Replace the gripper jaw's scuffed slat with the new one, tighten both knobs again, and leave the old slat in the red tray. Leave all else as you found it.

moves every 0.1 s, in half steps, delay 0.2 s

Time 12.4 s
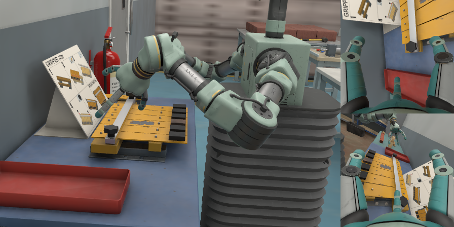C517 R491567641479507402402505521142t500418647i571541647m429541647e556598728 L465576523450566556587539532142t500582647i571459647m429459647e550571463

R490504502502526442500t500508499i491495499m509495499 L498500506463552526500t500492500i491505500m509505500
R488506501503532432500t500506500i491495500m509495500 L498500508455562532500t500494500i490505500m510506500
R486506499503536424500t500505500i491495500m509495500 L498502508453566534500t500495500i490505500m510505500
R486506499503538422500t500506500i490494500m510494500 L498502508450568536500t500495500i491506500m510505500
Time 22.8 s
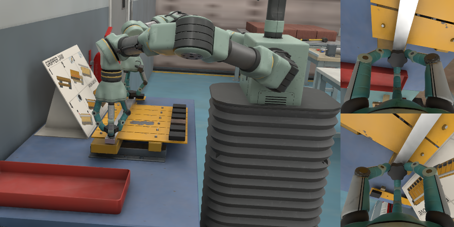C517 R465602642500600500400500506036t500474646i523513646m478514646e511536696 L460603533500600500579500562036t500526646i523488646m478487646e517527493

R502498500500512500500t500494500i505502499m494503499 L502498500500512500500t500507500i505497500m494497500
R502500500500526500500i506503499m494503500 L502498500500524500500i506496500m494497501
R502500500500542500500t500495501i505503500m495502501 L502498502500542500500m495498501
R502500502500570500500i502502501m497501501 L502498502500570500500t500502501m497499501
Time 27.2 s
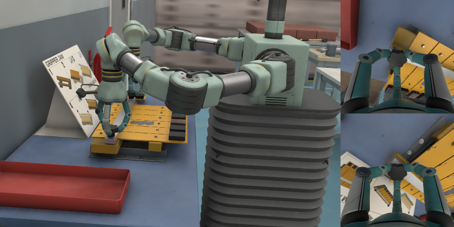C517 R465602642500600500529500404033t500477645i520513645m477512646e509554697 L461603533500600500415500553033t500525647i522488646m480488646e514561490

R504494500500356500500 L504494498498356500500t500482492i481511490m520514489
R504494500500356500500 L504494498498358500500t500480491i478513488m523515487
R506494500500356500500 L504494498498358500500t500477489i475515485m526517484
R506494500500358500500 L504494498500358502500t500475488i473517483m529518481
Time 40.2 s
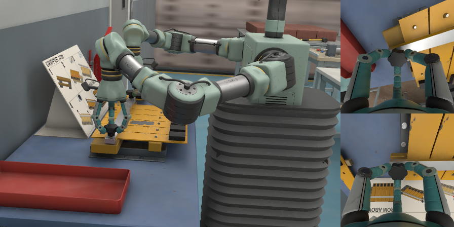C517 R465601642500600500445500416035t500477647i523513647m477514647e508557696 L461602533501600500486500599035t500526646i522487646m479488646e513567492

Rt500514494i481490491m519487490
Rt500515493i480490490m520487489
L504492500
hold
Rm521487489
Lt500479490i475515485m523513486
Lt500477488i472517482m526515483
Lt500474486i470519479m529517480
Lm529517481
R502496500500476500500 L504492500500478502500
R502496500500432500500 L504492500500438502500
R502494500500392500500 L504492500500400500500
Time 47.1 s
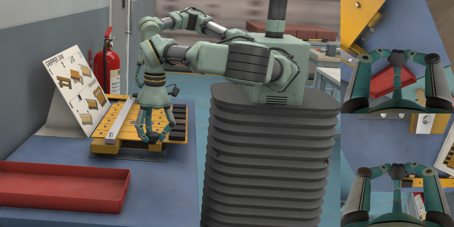C517 R480601667500600500416500554034t500477646i522513646m478513647e528533718 L494601513500600500597500476033t500526645i522488645m479489645e546538466

R502580504500502500500 L504582498500502500500
R502562502 L502564500t500479490i477517486m522514488
R504542500 L504544500t500476488i474519483m525515485
R504528500t500512495i484492493m517491492 L504530500t500480491i479515487m521513488
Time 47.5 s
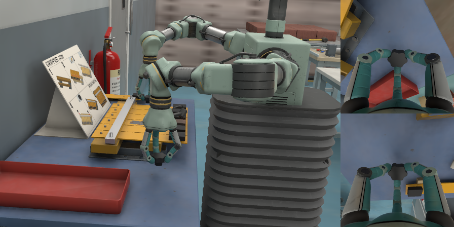C517 R482616669500600500420500560034t500477646i522513646m478513647e528542720 L497616511501600500596499471034t500526645i522488645m479489645e548546464

R504516500t500504499i494497498m506497498 Lt500493498i492506497m507505497
Rt500499500i501500500m499500500 L502506502t500501500i501500500m499500500
Rt500498500i502501500m498501500 Lt500502500i502499500m498499500
Rt500497500i502502500m498501500 Lt500503500i503499500m497498500
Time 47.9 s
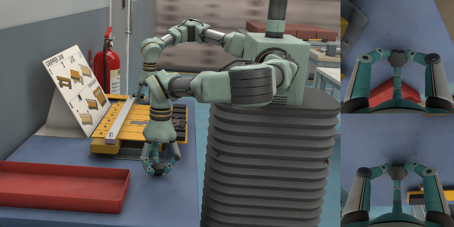C517 R482622669500600500420500560035t500477646i522513646m477513647e527545720 L497623511500600500596500471034t500526646i522488645m479489645e547548464

Rt500496500i503502500m497502500 Lt500504500i503498500m497498500
Rt500491500i507504500m494504500 Lt500506500i505496500m494496500
Ri505503500m495503500 Li505496501m494496501
R502498502
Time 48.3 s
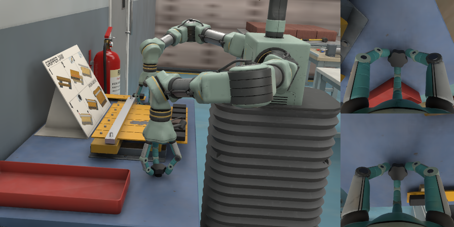C517 R482622669500600500420500560041t500473647i525515647m474514647e527545720 L497623511500600500596500471041t500530646i525487646m476487645e547548464

Lt500501501
hold
hold
R502498500
hold
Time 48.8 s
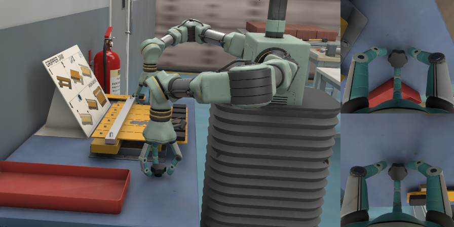C517 R482622669500600500420500560054t500465647i530518647m470518647e527545721 L497623511500600500596500471053t500535647i530483647m470483646e547548464

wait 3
R502498500
hold
hold
R502478500 L502476500
R502456500 L502452500
R500430498500502500500 L500422502500502500500
R500416496500504500500 L500406504500506500500t500504500i504498500m496497500
R499406486500514500500 L494394510500520500500t500507500i507496500m494496500
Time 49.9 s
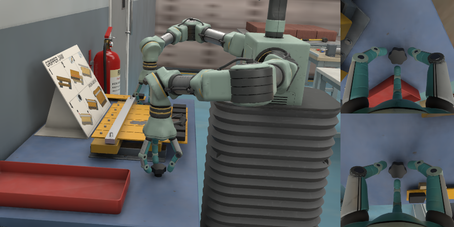C517 R482619669500600500420500560054t500465647i530518647m470518647e527544720 L497619511500600500596500471053t500535647i530483647m470483646e548547463

R497404474500524500500t500496500i504502500m497502500 L487394513498534500500
R492410454500542500500t500493500i506503500m494503500 L477406523498558500500
R489424433500558500500 L471426529500576500500i501499500
R484444415500574500500 L467454535500588500500e455472530
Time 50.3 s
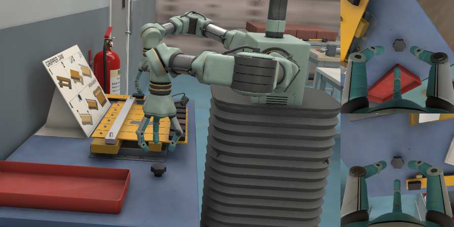C517 R481604667500600500425500566058t500463647i532518647m468518647e528537719 L496603512500600500592500460066t500541647i536480647m465480646e548542464

R482466407500582500500i502501500 L465476535500592500500
R482484403500588500500 L465490535500594500500
R482494403500588500500 L464496537500596500500
R484500403500588502500 L464500537500596500500
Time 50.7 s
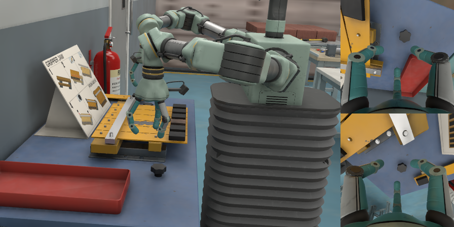C517 R478596653500600500457500590067t500458647i536521647m464520647e522532711 L490596517500600500562500422067t500542647i536479647m464479646e542537468

R482500403500588502500 L464500537500596500500
R484500403498588502500 L463500534500594500500
R482500403498588500500 L464500537500594500500
R482500403498588500500 L464500537500594500500
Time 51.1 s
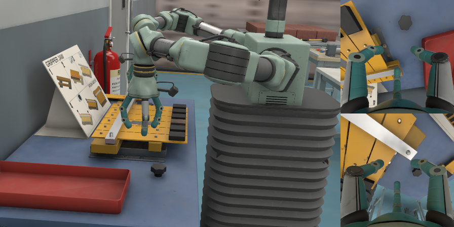C517 R475596637500600501506499600068t500458647i536521647m464520647e513533699 L484596523500600500512500401067t500542647i536479647m464479646e535538473

R482500403500588500500 L464500537500596500500
R482500403500588502500 L464498537500596500500
R484500403500590502500 L464498537500596502500
R482500403500588502500e472526405 L464498537500594502500
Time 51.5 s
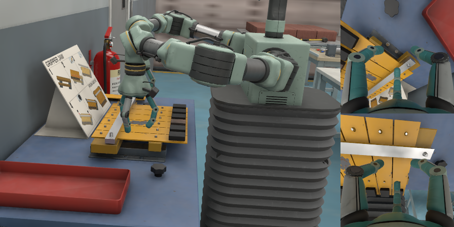C517 R471596619501600500558499581068t500458647i536521647m464520647e505535681 L476596529501600500454500411067t500542647i536479647m464479646e525541479

R484500403500588500500 L464500537500594502500
R484500405500588500500 L464500537500594500500
R484502405500588500500 L462500536500596500500
R484512409500584502500 L464502537500594500500
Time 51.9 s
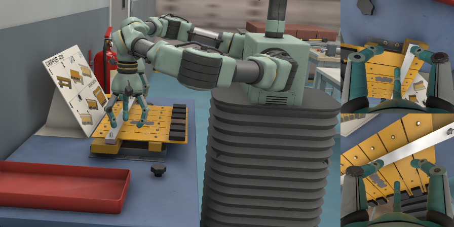C517 R469596605501600500587499549068t500458647i536521647m464520647e501538669 L471597534500600500419500442067t500542647i536479647m464479646e520544483

R485526417500576502500 L466512537500590500500
R490544444500554502500 L475536527500568500500
R495556470 L485558519500544500500
R500552492 L496560510500520502500
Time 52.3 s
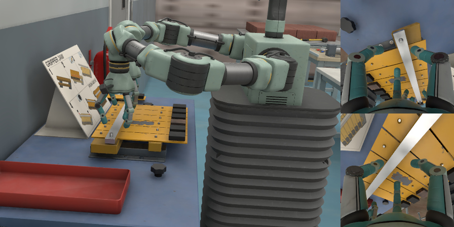C517 R466599590500600501600500504068t500458647i536521647m464520647e500541653 L465598540501600499400501491067t500542647i536479647m464479646e514548490

R502540500 L500548504
R504526502 L502532502
R504520502 L504522500
hold
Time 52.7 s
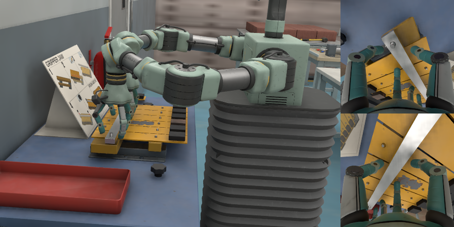C517 R465607587500600500600500496068t500458647i536521647m464520647e499548649 L463607541500600499400500505067t500542647i536479647m464479646e512556492

L502504502
hold
R502502502500502500500m499501500 Lm499499501
hold
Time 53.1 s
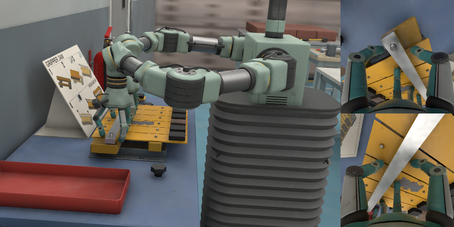C517 R465609587500600500600500496067t500458647i536521647m464520647e499549649 L463609541500600500400500504067t500542647i536479647m465479646e512558491

hold
Lm498500501
R500500502t500508500i493496500m507496500 Lt500491500i493504500m506504501
R500498504500498502500t500512500i490494500m510494500 L502500502t500488500i490506500m510506501
R498498504t500512500i489494500m510494500 Lt500487500i490506500
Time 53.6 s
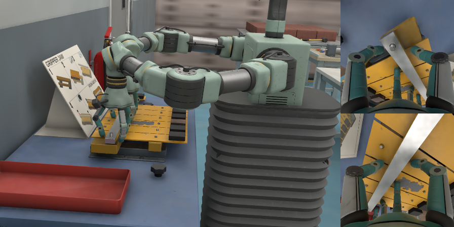C517 R465609587500600500600500495068t500458647i536521647m464521646e499549649 L463609541500600500400500504067t500542647i536479647m465479646e512558491

Rt500512500i489494500m510494500 Lt500487500i489506500m511507500
Rt500506500i490494500m510494500 Lt500497500i489506500m511507500
Rt500505498i495497498m505497498 Lt500494498i494503498m506504498
R504500502500500502500t500515493i483489491m517489491 Lt500484493i483512491m517511491
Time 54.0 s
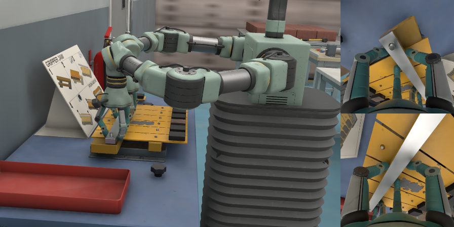C517 R465609588500600500600500496044t500471647i526515647m474515647e499549649 L463609541500600500400500504044t500529647i525485647m473484647e512558491

Rt500526486i472483481m527483482 L502502500498500502500t500472486i475517482m528516482
R502498502500500502500t500529485i473481481m527481481 Lt500470484i474519480m527518481
R504498502500500504500t500530485i477481483m523481483 L504500500500500502500t500467483i480520484m519519486
Ri484482487m516482487 L506500500500500504500t500469485i490521490m508520492
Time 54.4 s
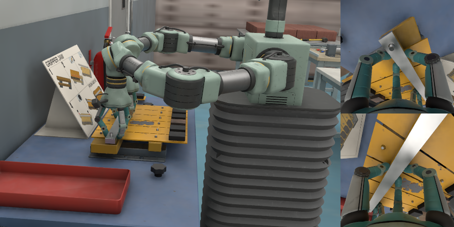C517 R465610587499600500600501496028t500473646i514513643m486513643e499549650 L463609541499600500400499505027t500527646i513487643m486487643e512558491

R504498502500500504500 Lt500469484i492522490m507521492
R504498502500500504500 L504500500500500504500i492523490m506521492
R504498502500500504500 L504500500500500504500
R504498502500500504500 Lt500468483i494523490m505522492
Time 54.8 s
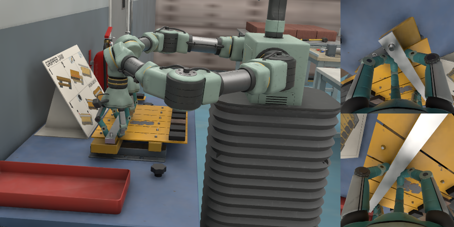C517 R465610587497600500600503496021t500473646i506513640m494513640e499549650 L463610541497600500400497505021t500527646i506487641m493487641e513559491

hold
L502500500i496524491m503522492
Li497525491m502523493
hold
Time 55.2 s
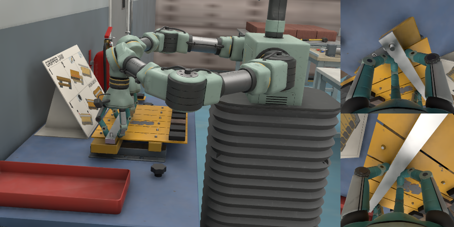C517 R465610587495600500600505496021t500473646i506513640m494513640e499550651 L463610541495600500400495505021t500527646i506488641m493488641e513559490

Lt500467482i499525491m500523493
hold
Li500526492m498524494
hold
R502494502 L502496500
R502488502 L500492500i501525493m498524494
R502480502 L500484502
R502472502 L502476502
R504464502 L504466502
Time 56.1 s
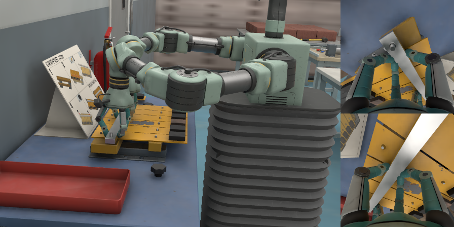C517 R465610587495600500600505496021t500473646i505513640m494513641e499549651 L463610541496600500400496505021t500528647i507489641m492489641e513559490

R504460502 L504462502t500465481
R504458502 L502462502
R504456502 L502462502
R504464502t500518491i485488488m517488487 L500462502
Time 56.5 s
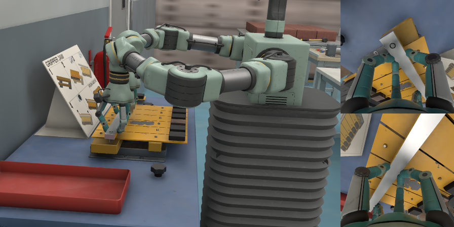C517 R465605587495600500600505496021t500474646i505513640m494513640e499547651 L463605541495600500400495505021t500528647i508489642m491489643e513556490

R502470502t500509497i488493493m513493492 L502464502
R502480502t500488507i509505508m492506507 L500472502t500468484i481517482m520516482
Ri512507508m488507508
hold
